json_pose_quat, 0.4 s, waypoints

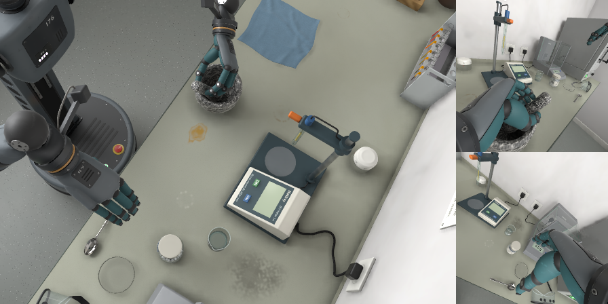R 490 -243 329, 0 0 -100, 100 0 0, 96, tips 15 -12 123, 21 106 124, 4 106 125, -13 107 122, -28 104 102. L 483 135 124, -18 -82 -54, -93 32 -18, 29, tips 16 -27 123, 21 -72 125, 4 -72 125, -13 -70 122, -28 -70 109. Camera 717 -351 1205, -8 32 -94, 85 51 10
{"right": {"position": [0.490, -0.243, 0.329], "rotation": [0.000, -0.708, -0.707, 0.001], "gripper": 0.096, "thumb": [0.015, -0.012, 0.123], "index": [0.021, 0.106, 0.124], "middle": [0.004, 0.106, 0.125], "ring": [-0.013, 0.107, 0.122], "little": [-0.028, 0.104, 0.102]}, "left": {"position": [0.483, 0.135, 0.124], "rotation": [0.337, 0.473, -0.740, 0.340], "gripper": 0.029, "thumb": [0.016, -0.027, 0.123], "index": [0.021, -0.072, 0.125], "middle": [0.004, -0.072, 0.125], "ring": [-0.013, -0.070, 0.122], "little": [-0.028, -0.070, 0.109]}}

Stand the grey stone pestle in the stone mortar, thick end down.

{"right": {"rotation": [0.000, -0.708, -0.707, 0.000]}, "left": {"position": [0.493, 0.180, 0.179], "rotation": [0.336, 0.473, -0.740, 0.341], "gripper": 0.042, "thumb": [0.015, -0.017, 0.124], "index": [0.021, -0.078, 0.126], "middle": [0.004, -0.077, 0.126], "ring": [-0.013, -0.078, 0.122], "little": [-0.027, -0.080, 0.109]}}
